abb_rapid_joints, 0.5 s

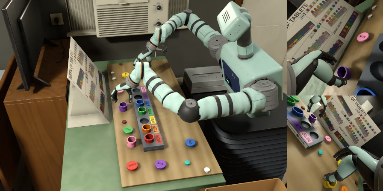R joints 80 98 -56 126 95 -71 70, 513 -290 84, 0 1 -100, 99 14 0, 55, tips 12 6 104, 18 73 105, 3 73 105. L joints 98 27 -59 74 81 -89 72, 653 -45 65, 0 0 -100, -94 34 0, 55, tips 13 -5 105, 18 -73 106, 3 -73 105. Torso joints 136. Base. Camera 734 1069 871, -13 -81 -57, -99 17 -1
T_ROB_R: MoveAbsJ [79.5,98.1,-55.9,126.4,94.9,-70.8,69.7], vmax, fine, tool0;
T_ROB_R: g_MoveTo 54.6;
T_ROB_R: Set_thumb [12.4,5.6,104.3];
T_ROB_R: Set_index [17.8,73.0,105.3];
T_ROB_R: Set_middle [3.1,72.6,105.3];
T_ROB_L: MoveAbsJ [98.2,27.5,-59.1,73.9,81.3,-88.9,72.0], vmax, fine, tool0;
T_ROB_L: g_MoveTo 54.7;
T_ROB_L: Set_thumb [12.9,-5.4,104.5];
T_ROB_L: Set_index [17.7,-72.7,105.5];
T_ROB_L: Set_middle [3.1,-72.8,105.0];
Set_torso [136.1];
Set_base [0.0,0.0,0.0];

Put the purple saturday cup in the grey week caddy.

T_ROB_R: MoveAbsJ [73.7,104.7,-57.1,125.4,91.9,-61.6,64.2], vmax, fine, tool0;
T_ROB_R: Set_thumb [12.6,5.5,104.2];
T_ROB_R: Set_index [17.7,72.7,105.2];
T_ROB_R: Set_middle [3.1,72.7,105.3];
T_ROB_L: MoveAbsJ [98.2,27.5,-59.0,74.0,81.3,-88.8,72.0], vmax, fine, tool0;
T_ROB_L: g_MoveTo 55.0;
T_ROB_L: Set_thumb [13.0,-4.9,104.5];
T_ROB_L: Set_index [18.2,-73.3,105.5];
T_ROB_L: Set_middle [3.1,-73.0,105.0];
